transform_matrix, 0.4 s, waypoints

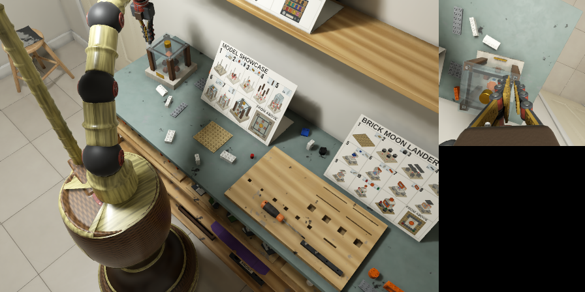R 523 560 229, 1 -1 -100, -55 84 -1, 8. Base. Camera -65 -753 1298, 35 47 -81, 79 -61 -1
matrix: -0.836 -0.549 0.008 0.523 -0.549 0.836 -0.011 0.560 -0.001 -0.013 -1.000 0.229; gripper: 0.008
base: 0.000 0.000 0.000

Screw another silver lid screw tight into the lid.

matrix: -0.824 -0.566 0.013 0.525 -0.566 0.824 0.002 0.573 -0.012 -0.005 -1.000 0.212; gripper: 0.000
